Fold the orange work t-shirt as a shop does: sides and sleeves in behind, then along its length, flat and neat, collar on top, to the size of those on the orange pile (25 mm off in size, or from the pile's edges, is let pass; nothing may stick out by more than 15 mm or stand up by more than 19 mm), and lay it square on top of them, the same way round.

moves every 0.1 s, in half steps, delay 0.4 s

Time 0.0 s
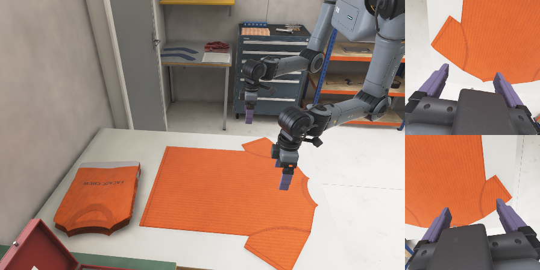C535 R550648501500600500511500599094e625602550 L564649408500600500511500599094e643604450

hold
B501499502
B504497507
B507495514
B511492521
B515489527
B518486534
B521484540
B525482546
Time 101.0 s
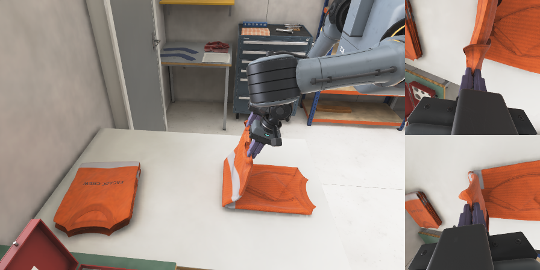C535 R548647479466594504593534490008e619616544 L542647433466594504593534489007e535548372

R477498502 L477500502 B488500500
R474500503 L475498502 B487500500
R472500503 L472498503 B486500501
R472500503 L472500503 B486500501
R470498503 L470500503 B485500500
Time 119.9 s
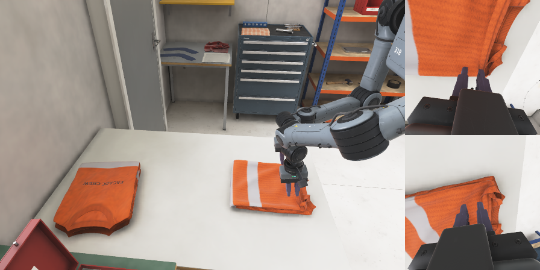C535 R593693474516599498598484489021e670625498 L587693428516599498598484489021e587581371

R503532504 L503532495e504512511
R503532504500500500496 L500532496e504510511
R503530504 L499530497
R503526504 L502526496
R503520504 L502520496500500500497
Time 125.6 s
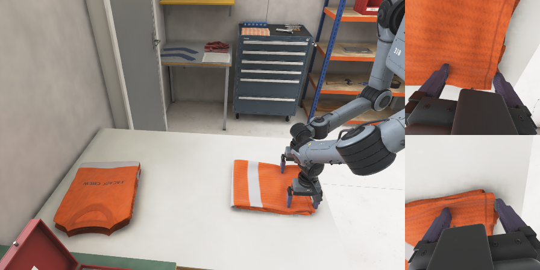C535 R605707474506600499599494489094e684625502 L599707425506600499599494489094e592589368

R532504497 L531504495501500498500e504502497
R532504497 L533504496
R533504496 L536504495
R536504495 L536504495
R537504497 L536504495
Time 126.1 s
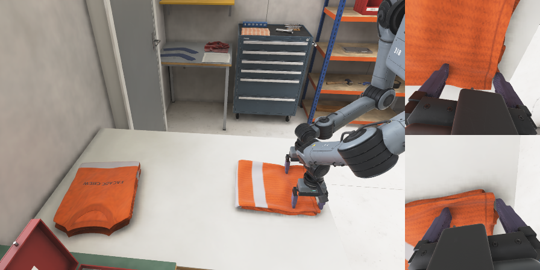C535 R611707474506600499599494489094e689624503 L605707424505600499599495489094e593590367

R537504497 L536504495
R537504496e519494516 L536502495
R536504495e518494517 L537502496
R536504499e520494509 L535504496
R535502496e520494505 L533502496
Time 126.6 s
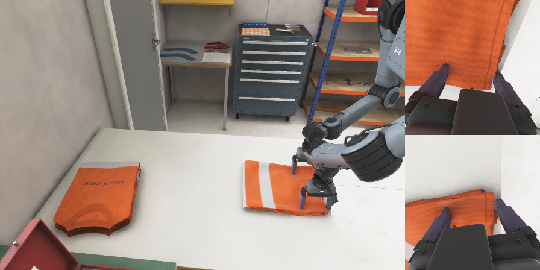C535 R619707473506600499599494489094e695623505 L613707424505600500599495489094e595592365

R532502497e517496506 L531502495
R528504498e514496504 L529504496
R526504497e512496503 L526502497
R523504498e510496502 L524502496
R521502497e510496502 L522504495
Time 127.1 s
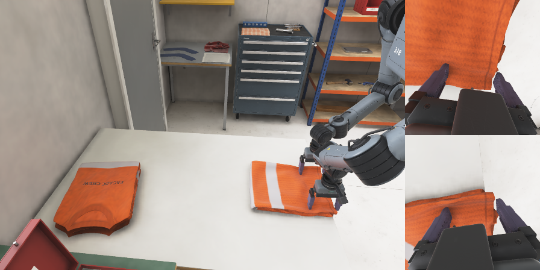C535 R627707472506600499599494489094e700621510 L621707423505600500599495489094e597594364

R519502498e509496500 L517502497
R516504499e505498498 L512502497
Re504500497 L510502498
R506502501501500498500
hold
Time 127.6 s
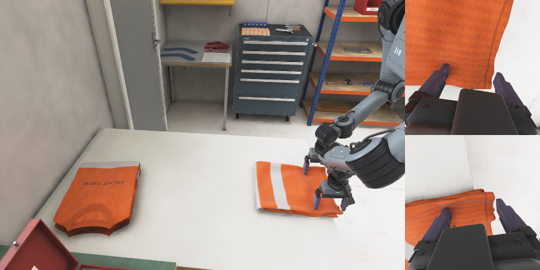C535 R631707471506600499599494489094e703620511 L625707422505600500599495489094e598595364

hold
hold
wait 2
R503496499500500500500 L503494499500500500500
R503486499500500504500 L501486498500500504500
R500476500501500512500 L498476499501500512500
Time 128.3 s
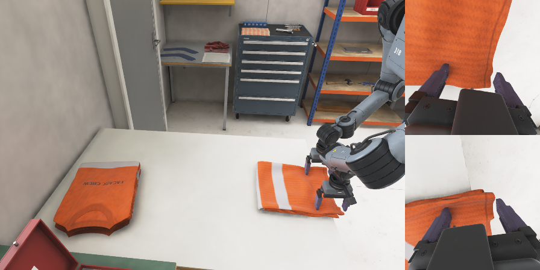C535 R632707471506600499599494489094e703620512 L626707422506600500599494489094e598595364

R495468502503500517500 L496470500501500516500e493488497
R490466502503500521500 L490466502503500521500e492488498
R485464499502500528500 L486464502502500528500
R482466500502500529500 L484466501503500530500
R480468504502500528500 L481468502504500529500
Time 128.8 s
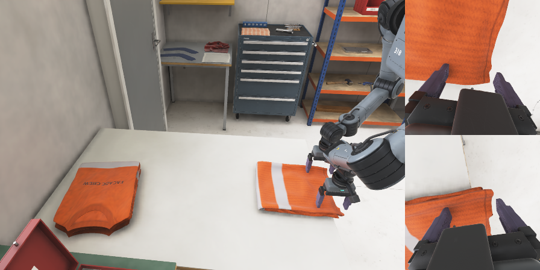C535 R632702471497600501599503489094e703618520 L626702422498600500599502489094e597593363

R479474503503500526500 L478474501503500526500
R479480503504500524500 L476478500502500525500
R481484502502500519500 L482484500502500519500
R486490502500500513500 L488490501501500512500
R493496501501500507500 L491494500501500507500
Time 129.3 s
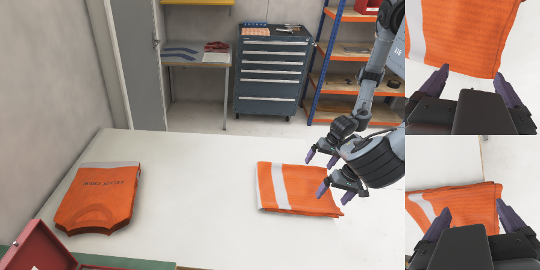C535 R627693472471596503595529489094e690616538 L621693422472596504595529489094e596592362

hold
R498500499
hold
hold
hold
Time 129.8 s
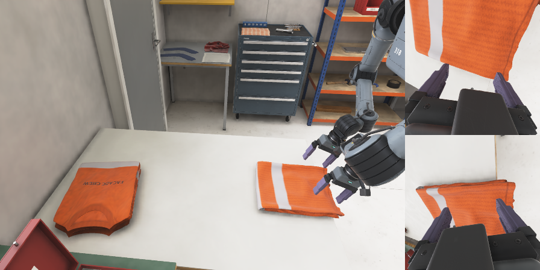C535 R624691473461592504591539490094e687616539 L618690422461592505592539490094e595592363

B496500500
B484500500
L504502500 B469500500
R512502499 B456500500
B449500500
B449500501
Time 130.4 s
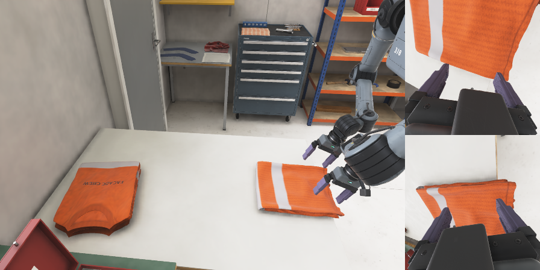C535 R624690473461592504591539490094e689617539 L618690422461592505592539490094e598592363

B456500501
B468500500
B485500500
hold
hold
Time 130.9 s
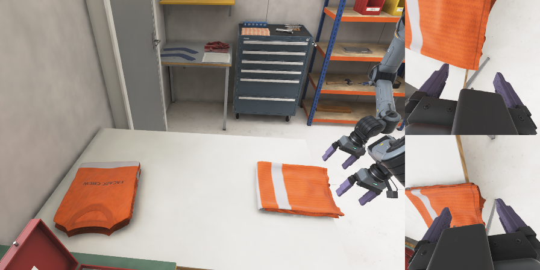C535 R650691470461592504592539490094e715616536 L645691420462592505592539490094e624592360

hold
hold
hold
hold
Le504504491
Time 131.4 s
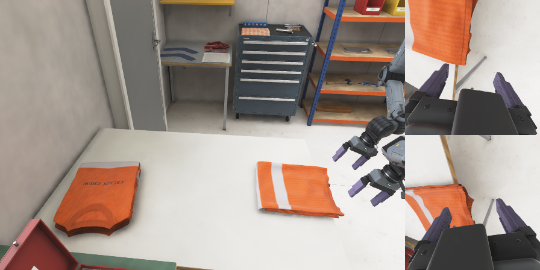C535 R655690469461592504591539490094e718616536 L649690419461592505592539490094e627592360

Le520512467
Le533518449
Le536516448
Le533514454
Le532512460
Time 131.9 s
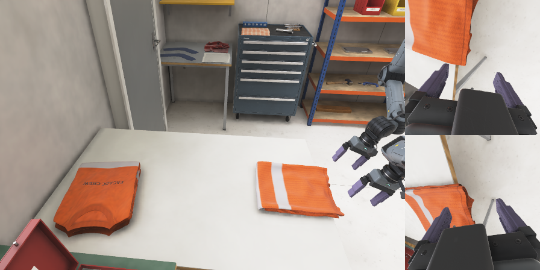C535 R655691469461592504592539490094e719617536 L650691419462592505592539490094e630593356

Le531510466
Le531510472
Le529512476
Le530514479
Le533514482
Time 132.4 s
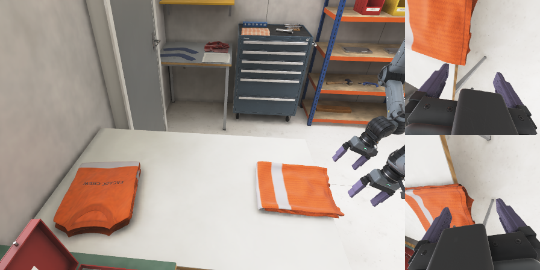C535 R656691469461592504592539490094e719616536 L650691419462592504592538490094e640598343

Le534514485
L499500502e534516489
Le537520491
Le543522494
Le546522495
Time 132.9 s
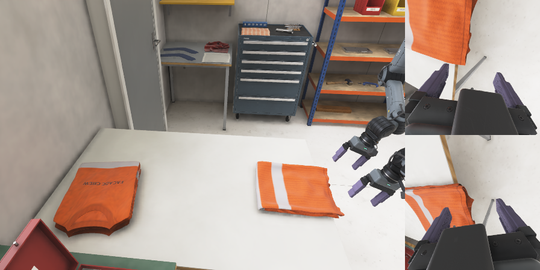C535 R656690469461592504592539490094e719616536 L650691419462592504592538490094e650602337

Le550522497
Le555524500
Le561524502
Le566524505
Le559520506
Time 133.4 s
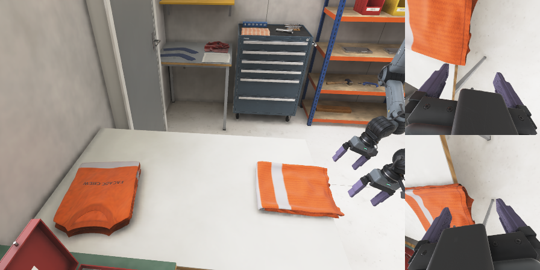C535 R656691469461592504592539490094e719616536 L650691419462592505592538490094e664608335

hold
hold
hold
hold
R500504500500500504500 L500504500500500504500
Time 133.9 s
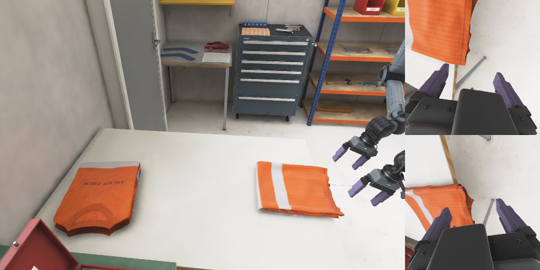C535 R656691469461592504592539490094e719617536 L650691419462592505592538490094e679613336

R497508501502500510500 L498508499500500509500
R497510501502500514500 L497512501502500514500
R496512498501500516500 L497514501503500517500
R497516501501500521500 L497516501501500521500
R496518500501500525500 L496518498502500523500
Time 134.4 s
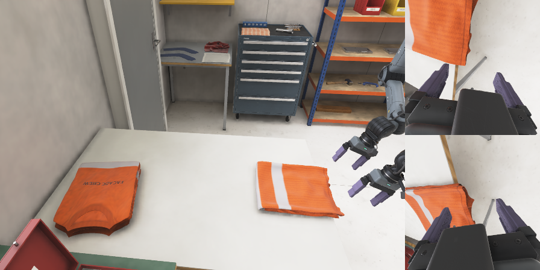C535 R655691469459591504591541490094e719617535 L650691419459591505591541490094e677614337

R496522500503500526500 L496520500502500528500
R496524500504500529500 L494522499503500530500e536520530
R496524500503500530500 L495524502503500530500e551520528
R497522501504500533500 L498524499503500530500e555518533
R496522500504500533500 L496522500504500533500e555518537
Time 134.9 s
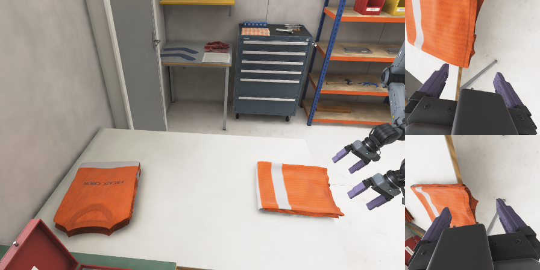C535 R654695470442581506581558491094e721618532 L649696419443582507581558491094e678617344

R496522500503500532497 L494522499504500533497e553516543
R496522500503500532500 L496522500503500532500e552516549
R496520500503500530500e513512435 L498520499503500530500e551512555
R496518500503502526500e514510429 L498518499502500528500e547510560
R500518500504502524500e506508426 L498518499502500523500e542508566
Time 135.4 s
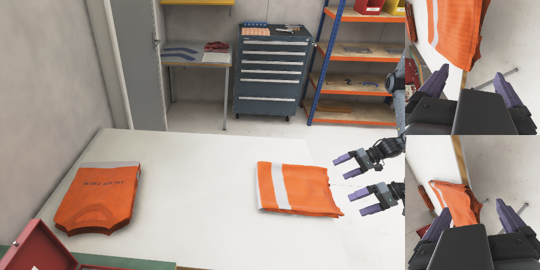C535 R653702469421560509560580494094e722621522 L647702419421560509560580494094e692622353

R497514501503500521500e502506426 L498516499503500521500e538504569
R497512501502500519500e501502428 L498512499502500519500e531502574
R499510502502500514500e495500431 L498510499502498514500e521500572
R502508501502500510500e491500445 L500508500500498509500e513498561
R500504500500500504500 L500504500500500504500
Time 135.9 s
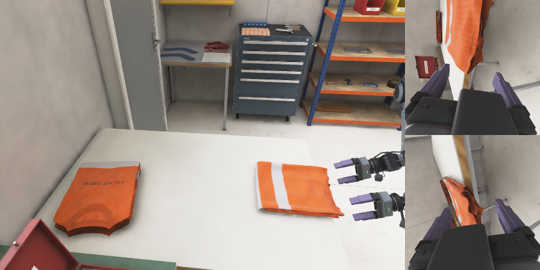C535 R652707469407536510536593496091e724623503 L646707419407536511536593496091e704625371

hold
hold
hold
hold
hold
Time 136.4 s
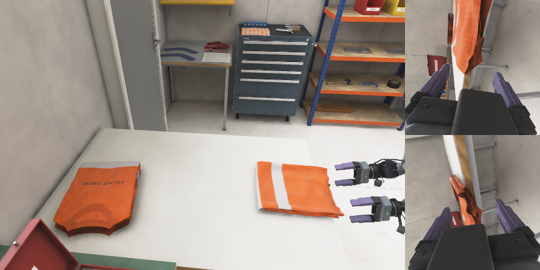C535 R652709470404527511527596497091e723623491 L646709419404527511527596497091e708624383

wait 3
R496504500 L494502499
R490506502 L489506499
R484506501 L484506501
R481506502500500500503e494500490 L480506504500500500503e496500514
R475506501e496500494 L474506503e496500509
R472506502e495500497 L472506502e494500504
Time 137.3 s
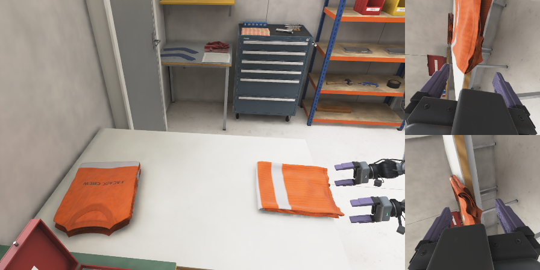C535 R651710470404527511527596497091e722623491 L645710419404527511527596497091e707624384

R470502503e490502502 L469504505e493502497
R467500504e488504507 L469500505e493502492
R469500505e486504507 L470500503e488504492
R470500503 L470500503
R474500503 L472500502
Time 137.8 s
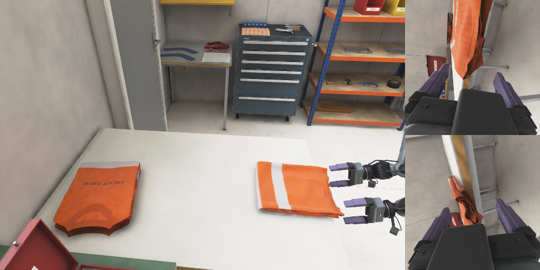C535 R645711470404527511527596497094e720624489 L639711420404527511527596497094e705624386

R477500502 L477500502
R483502503 L484500501
R488500501 L488500501
R495500502
hold
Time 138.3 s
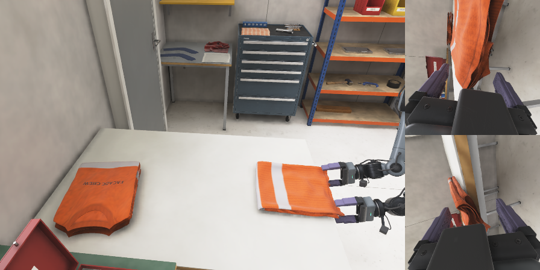C535 R636711471404527511527596497094e716624491 L631711421404527511527596497094e702625385

R500500500 L500502500
hold
hold
R495500502 L494498499
R488500503 L486498498
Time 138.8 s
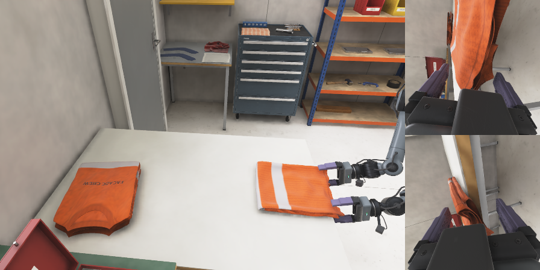C535 R634711472404527511527596497094e715624491 L628711421404527511527596497094e701625385

R481500502 L481500498
R483500503500500500490 L485500499500500500490
R493498501 L493498501
R502498501500500500479 L501498498500500500479
R505498498 L505498498
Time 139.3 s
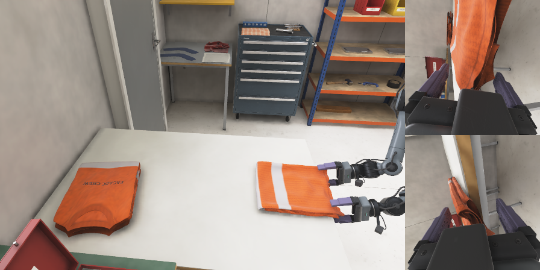C535 R632711472404527511527596497094e714625491 L626711421404527511527596497094e699625385

R503496499500500500469 L504496500500500500480
R503496499 L502496501
R504496500500500500487 L503496499499500502489
R504496500 L503496499
R503496499500500500489 L504496500500500500490
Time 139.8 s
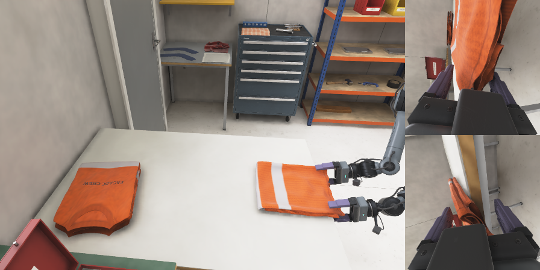C535 R631711472404527511527596497073e714625493 L625711420404527511527596497066e699625383

R503498499 L503496499
R503498499500500500490 L504498497500500500490
R504496500 L504496502
R504496502500500500490 L504496502500500500490
R503496499 L503498499
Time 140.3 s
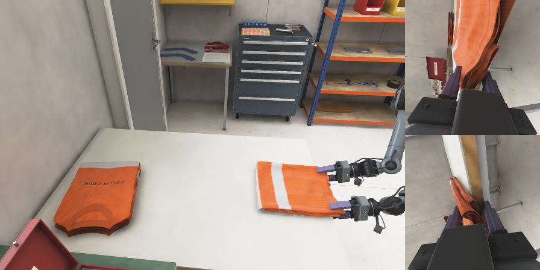C535 R632710472404527511527596497041e716625494 L626710420404527511526596497042e700625381

R503496499500500500490 L503498499500500500490
R504496500 L504496500500500500490
R504498500500500500497 L505498498500500500497
hold
L500498500500500500497
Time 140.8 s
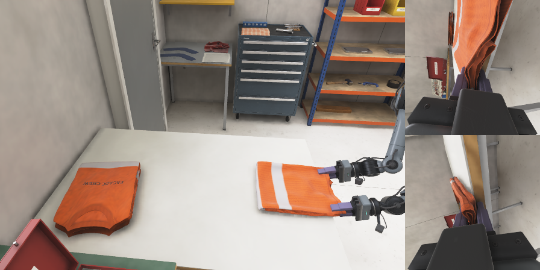C535 R633709472404527511527596497015e717625495 L627709420404526510526596497016e701625380

R500500500500500500495 L500498500500500500490
R500500500500500500495 L502500501501500498494
R502500501500500500495 L502500501501500498495
R500500500500500500495 L500500500500500500495
R500500500500500500495 L500502500500500500495
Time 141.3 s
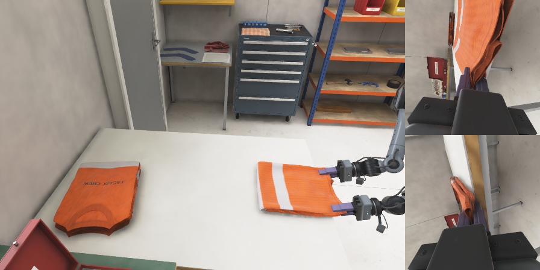C535 R633708472404527511527596497010e718624496 L627708420404526511526596497010e701625379

hold
hold
hold
hold
hold
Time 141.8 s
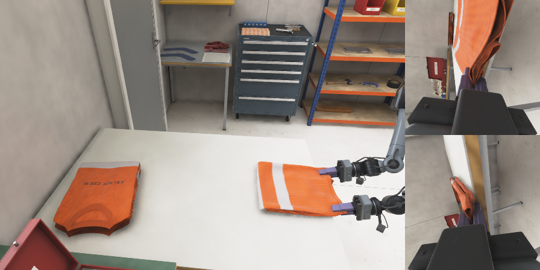C535 R633708472404527511527596497010e718624496 L628708420404527511527596497010e701625378

hold
R500494500501500498500 L500494500499500497500
R500488500500500496500 L500488500498500495500
R500484500499500493500 L499484497499500493500
R497480501498500490500 L498478499500500491500
R496474500499500488500 L497474501499500488500
R496470500500500487500e510494553 L495472502499500488500
R496470500498500486500e506492554 L493470501498500486500
R493468501497500483500 L493466501497500483500
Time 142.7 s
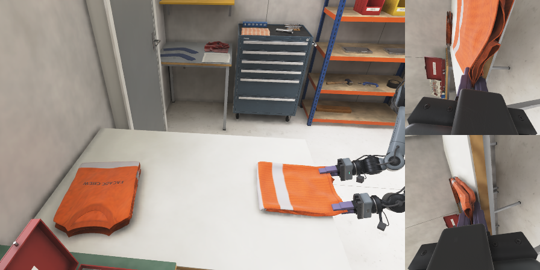C535 R633705472406531511531595496010e721624504 L627705420406531510531595497010e701625368

R490466502498500481500 L491464500498500481500
R488464501499500479500 L487464498499500479500
R486464502498500477500 L484464501498500477500e479488459
R481462502496500476500 L481464502498500477500
R479462503496500476500 L480464504498500477500
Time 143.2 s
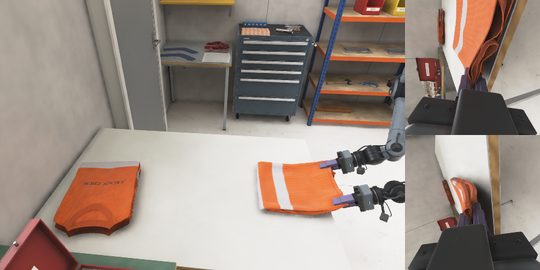C535 R632697472411545510545589495010e723622517 L626697421411545509545589495010e700622355

R479464503499500475500 L479462501497500474500
R479464503499500475500 L477462502497500474500
R477462502497500474500e476500513 L477464502497500474500
R479464503497500474500 L479466503499500475500
R479466503498500477500 L479464503499500475500
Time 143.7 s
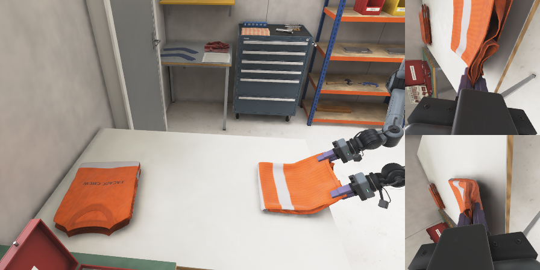C535 R627687473424564509564577493010e722620524 L621687421423564508563577493010e695620346

R480466500498500477500 L479466501496500476500
R481468502498500477500 L481468502497500479500
R480470504497500479500 L480470504499500479500
R481472502496500480500 L481472502499500479500
R484476501498500481500 L484476501498500481500
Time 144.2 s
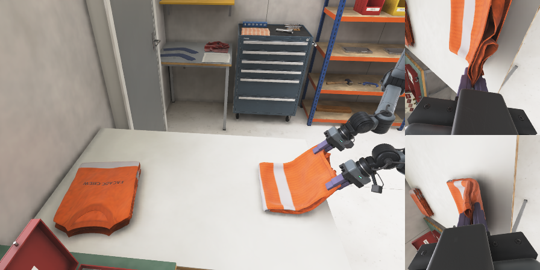C535 R621677473441580507580560491010e716621525 L615676422441580507580559491010e688619345

R484478501499500484500 L486478502497500483500
R486480502498500486500 L486480502498500486500
R488484501500500487500 L487484500499500488500
R490488502501500489500 L493488501498500490500
R492490503499500493500 L493490501499500493500
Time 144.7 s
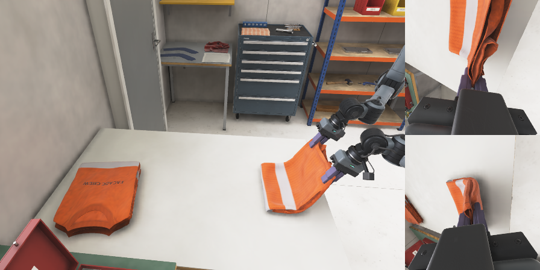C535 R616669474457590505590543490010e707622522 L610669422457590505590543490010e688621351

L496494500500500496500
hold
hold
hold
hold
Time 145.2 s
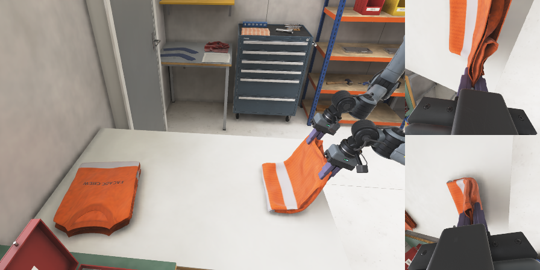C535 R613665474465594504593535490010e702623521 L607665422466594504593535489010e687623357

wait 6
R500496500 L500498500
R500488500e496488503 L500488500e496490498
R500476500e497476501 L500476500e498476499
R498464499e497464501 L498464499e498464499
R500454500e492458507 L500454500e495460497
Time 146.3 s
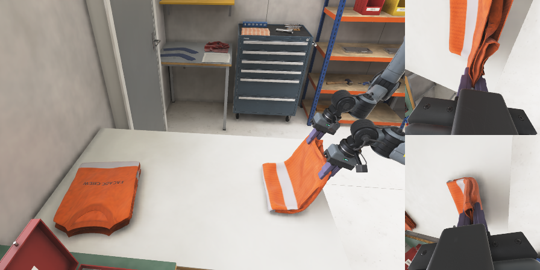C535 R613665474465594504593535490010e701623521 L607665423466594504593534489010e687623357

R500450500e491456509 L500450500e493458497
R500456500e496458503 L500456500e496460498
R500462500e500460500 L500462500e500460500
R500462500e500460500 L501462498e500460500
R500460500e500460500 L500460500e500460500
